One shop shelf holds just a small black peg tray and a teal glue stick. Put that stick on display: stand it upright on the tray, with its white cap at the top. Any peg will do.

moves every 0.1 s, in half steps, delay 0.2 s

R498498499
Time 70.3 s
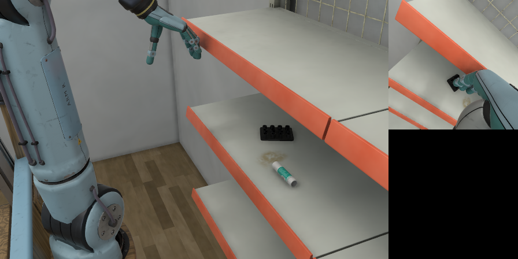C529 R481584495500600500594500533096t515488623i521606624m504606625r487607622l472604602e432520392

hold
Ri501500500r500489501l500498501
Ri502500500m501500500r500458494l502476507
R500500500m502500500r502436467l506446496
Rm502500500r503448447l507438468
Ri501500500r502475456l504461454
Rl502488462
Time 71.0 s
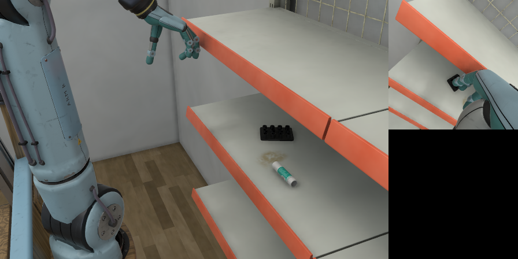C529 R481584495500600500594500533096t515488623i523605624m505606625r488551604l476564606e432520392

hold
Ri500498501r500501495l501500494
R493508496499496502500t500504501i500493501m500496500
R484526490497492509500t500507501i500490501m500493500l500500499
R483554480493486517500t500510501i500489500m500490500
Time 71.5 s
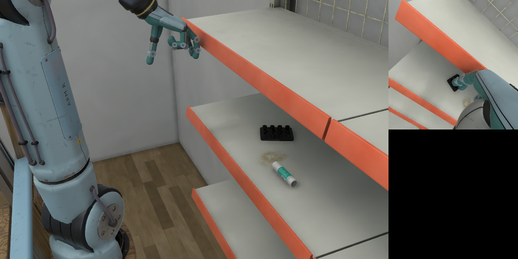C529 R481584495500600500594500533096t515488623i524605625m506606625r490540569l479539560e432520392

R491580469492478521500t500510501i500490500m500489500
R512598457494474523500t500511500i500496500m500489500
R534604448500472519500t500505500i500496500m500495500
R558600443507474515500t500504500m500496500
R574592440511478507500t500502500i500499500r500500499
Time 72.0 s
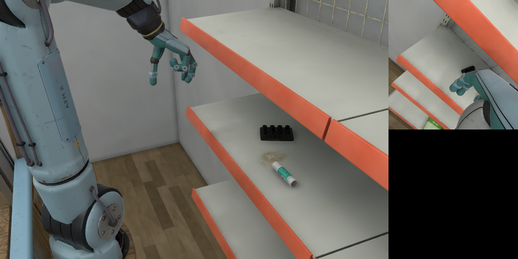C529 R480600489487599494587514546073t515503625i523590626m506591625r490540567l479539560e433520390

R584582439515482502500t500508500i500497500m500496500r500500498l500500499
R592574438518486497500t499500500i500499500m500499500r500500499l501500500
R598566436516490491500t500505500i500497500m500497500r500500499l500500499
R600560436515494487500t500497500i500501500m500501500r500500501l500500501
R594552438512500486500
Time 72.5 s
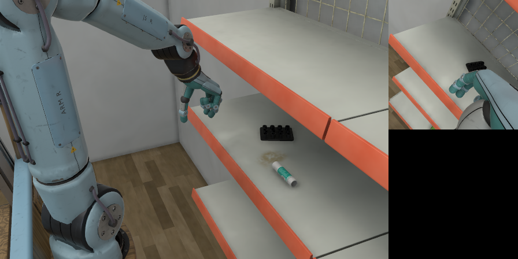C529 R500621475484599503578511561065t515507625i523587625m506587625r490540565l479539559e437520389

R584540445510504484500
R575532450508506485500
R569528452504510484500
R568524450501514483500
R570522447496518480500
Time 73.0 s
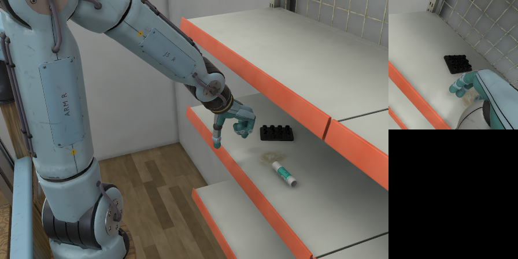C529 R519630463494599511580498560067t515505625i523588625m506588625r490540566l478539560e444520391

R561516452495518483500
R547510463493518485500
R537506470492518488500
R532506474490518488500
R530504474490518488500
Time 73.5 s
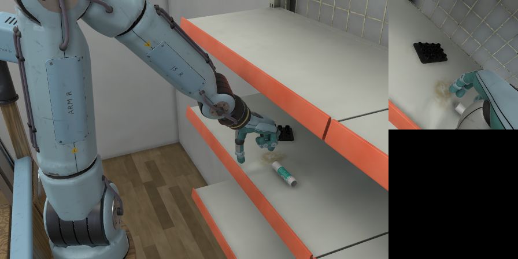C529 R532634453507599507587490549068t515505625i523588625m506588625r490540566l478539560e447520396

R527502473488520489500
R523500474486520490500
R518500478487518491500
R512500484489514493500
R505498490493508496500
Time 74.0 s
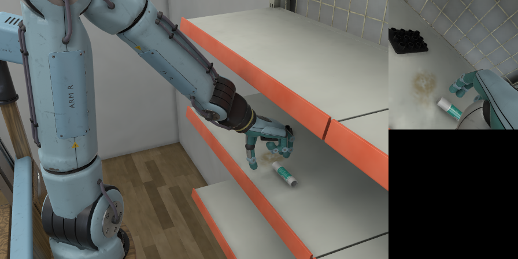C529 R538634447516599497592487537068t515505625i523588625m506588625r490540566l478539560e447520401

R501498496
hold
hold
hold
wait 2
R496496501
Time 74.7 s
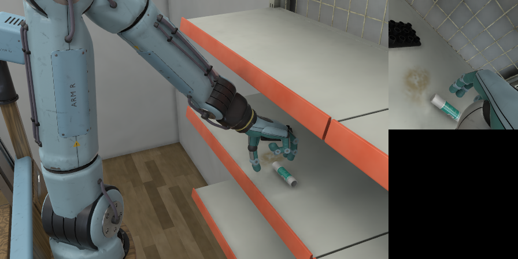C529 R539634446517598493593486534068t515505625i523588625m506588625r490540566l478539560e447520402

hold
hold
hold
R507504502t500501500i500498500m500498500
R516510505t500504500i500495500m500495500
R523520507
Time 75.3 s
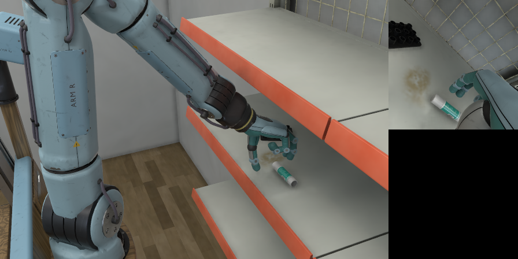C529 R539634446517598493593486534067t515506625i523587625m506588625r490540566l478539560e447520403

R526526509501500502500t500504500i500495500m500495500
R521528508499500504500t500504500i500495500m500495500
R514526506499502504500t500504500i500495500m500495500
R507522502499502504500t500504500i500495500m500495500
R502516501499500504500t500504500i500495500m500495500
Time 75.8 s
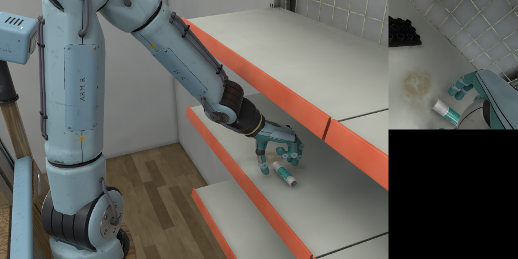C529 R544640448515599492593488534053t515511625i523579625m506580625r490540566l478539560e453522413

R502508499499500502500t500504500i500495500m500495500
Ri500495500m500495500
Rt500505500i500495500m500495500
Ri500495500m500495500
Ri500495500m500495500
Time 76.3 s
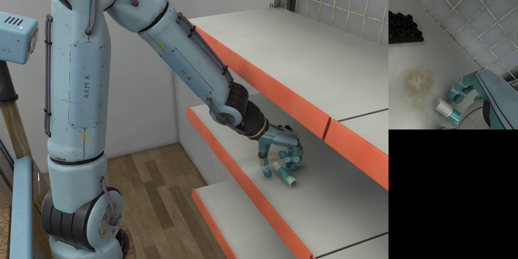C529 R545642448512599492594491533046t515512624i523573625m506573625r490540566l478539560e454522415

Rt499506500i500495500m500495500
R496502501i500495500m500495500
Rt499507500i500495500m501495500
Ri500495500m501495500
Rt500507500i500494500m500495500
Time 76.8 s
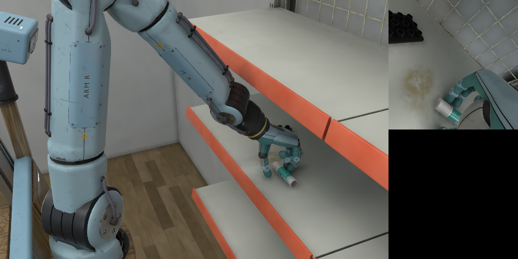C529 R545642448512599492594492533037t515513624i523564626m506565625r490540566l478539560e454522416

Rt500508500i500494500m500495500
Ri500494500m500494500
R496496499500500494500t500509500i500494500m500495500
R496490499501500491500i500494500m500494500
R494482500503498489500t500509500i500495500m500494500
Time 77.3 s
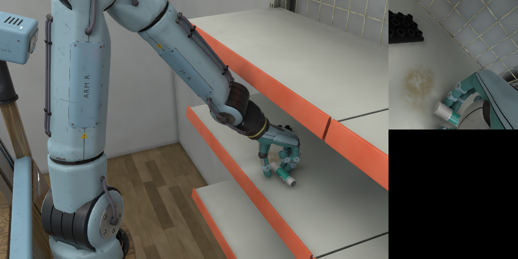C529 R545642448512599492594492533027t515514625i524556626m507557626r490540566l478539560e454522416

R494476500505498488500t500508500
R496478499503498491500t500504499
R496488499t500508499i499495498m499497498r500500499l501500499
Rt501512498i498492497m499495497r500500497l501500497
Rt501517496i498491496m499493495
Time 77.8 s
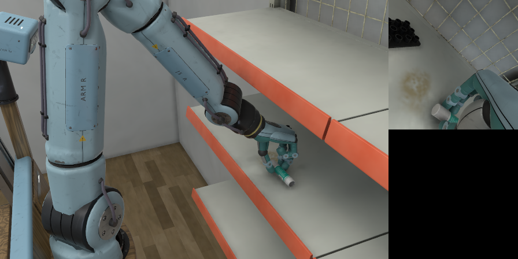C529 R544639448518598494593485534015t515522625i524553626m507552626r490540566l478539560e452521411

Rm500494496r500500497l501500497
Rt502519496i497490496m500492497r500500497l501500497
Rt502518496
R498498501502502499500i497489496r500500497l500500498
R498494507506506498500m498492496r500500497l500500498
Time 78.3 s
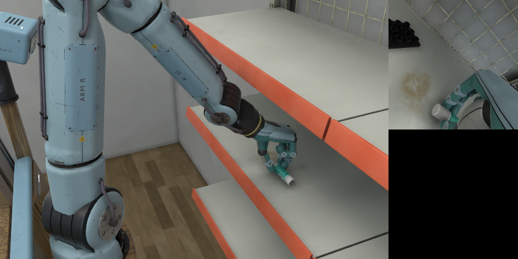C529 R544638448519598494593484534013t515524625i524551626m507551626r490540562l479539555e452521411

R496488516511510496500
R497482526519516492500r500501497l500501498
R496478535524520490500
R497476539528524489500
R496476541532526488500r500501499l500501499
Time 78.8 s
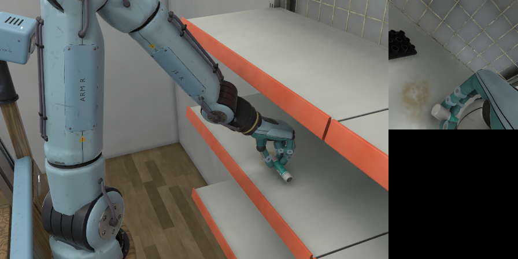C529 R544636452522597502595478524013t515523625i525551626m506551626r490541558l479540552e451521410

R498476540531526486500
R498476540533526486500
R499476538533526486500r499501499l500501499
R499478538534526488500
R499480538534524488500
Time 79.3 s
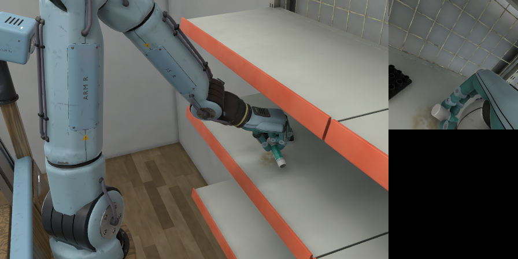C529 R545630462534592520594466498013t515523625i525551626m506551626r490542557l478541551e451521413

R500482535534524488500
R500484534533524486500
R500484534533524486500
R500486534536524487500
R499488532536524487500
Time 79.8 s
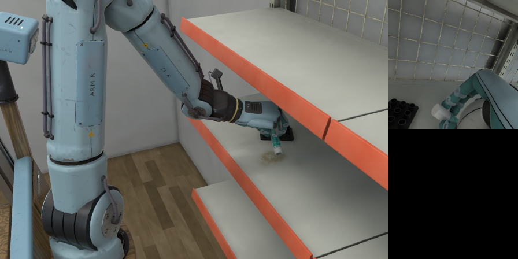C529 R546626471548580535587460471013t515523625i525551626m506551626r490542556l478542551e452523419

R501490531536522487500
R501492529536522487500t503518495i496488495r500501500
R501494529536522489500
R498496528536522489500
R496498528536520489500
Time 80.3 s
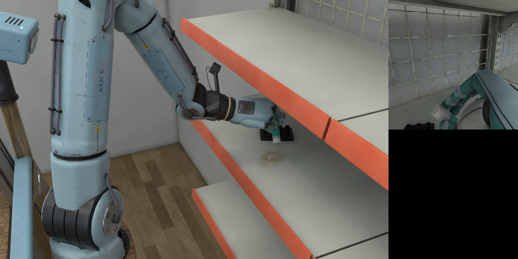C529 R547624478562564545576464445012t515523624i527550626m506550625r490543556l478542551e454526429

R496500528536520489500
R496504528536520489500i493488495m500495497
R497506530536520489500
R496506528535518491500
R495506525531516493500
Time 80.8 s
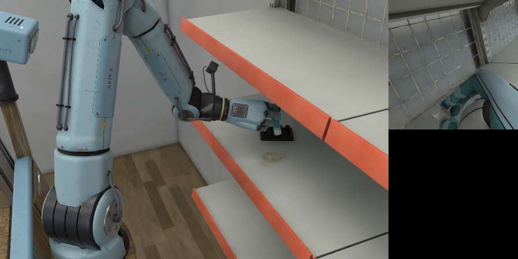C529 R547623484574546549564475428012t515524624i525551626m506550625r490543556l478542551e455529438

R495506518524512495500
R498506513516508497500
R499502509
hold
hold
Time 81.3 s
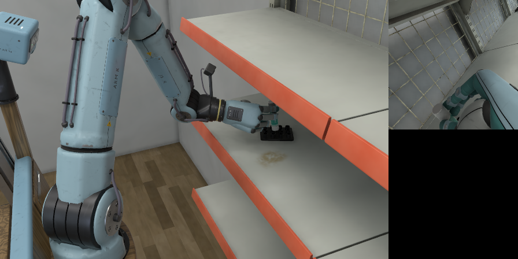C529 R546625489581533549555488418012t515524624i523551626m506549625r490543556l478542551e457534448

hold
hold
Rt504518496m500496499
hold
hold
hold
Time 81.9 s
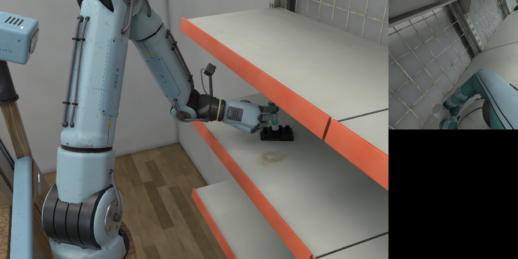C529 R546625489580533549555488418012t515524624i523551626m507549625r490543556l478542551e457534448

R493502496511500501500
R488506495519498500500
R488508493523498501500
R490508495519498500500
R493508496
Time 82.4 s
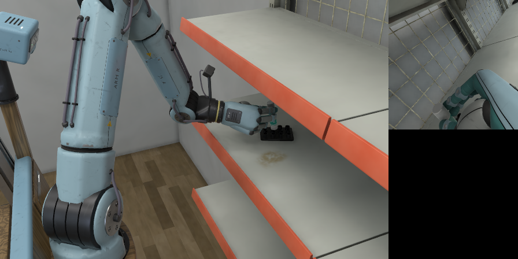C529 R545626489580529553556495417012t516524624i523551626m507549625r490543556l478542551e457534447

R497508497504500501500
R500506500
R502502501
R502500501
R502500501
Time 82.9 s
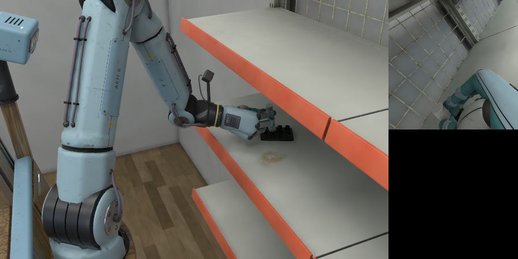C529 R545627489580526554556500417012t516524624i523551626m507549625r490543556l478542551e458534448

R505500503497500505500
R505500503495500510500
R507500504491500517500t502518496i497487495
R508502506488500521500e494488481
R510504505486500521500e495490483
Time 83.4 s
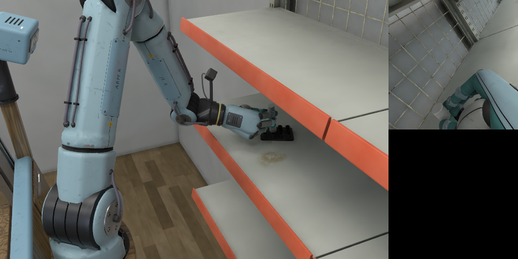C529 R546628490578532553556500417012t515524624i523551626m507549626r490543556l478542551e458534447

R508504506487500519500e496492487
hold
R501500502496498507500
hold
hold
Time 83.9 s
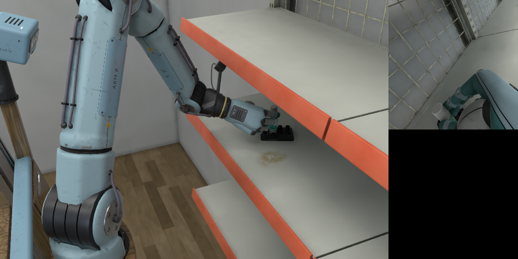C529 R548629491574545550556501417011t515524625i522551626m507549626r490543556l478542551e457532444

R498502501500500500500
Rt502514497i499491497m499497498
Rt501505499i500497499m500499499
Rt500499500i500501500m500501500
hold
Ri499501500m500502500
Rt500500499i500504501m500502500
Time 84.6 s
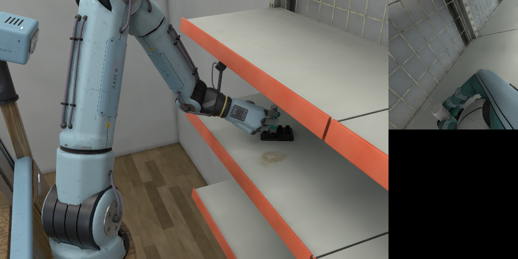C529 R548629491573546551557501418014t515522625i523551626m507549625r490543556l478542551e457532444

Rt500498499i500508501m500504500
Rt500496499i500512500m500508500r500499502l500499502
Rt500494500i500518499m500514500r501497504l500499503
Rt500494500i501517498m500518500r500498506l501498506
Rt500493500i501515499m500517500r500499503l501499504
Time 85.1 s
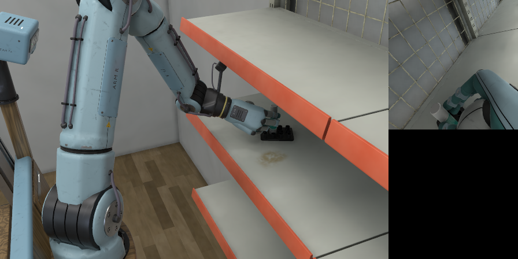C529 R548630491573546551557501418023t515518624i522557627m507556625r490542557l478541552e457532444

Rt500492500i501512500m500514500r500500502l500500503
Rt500490500i501511500m500512500r500500502l500500502
Ri501508500m500509500
Ri500505500r500500502
Rt500500501i500502500r500500502l501500501
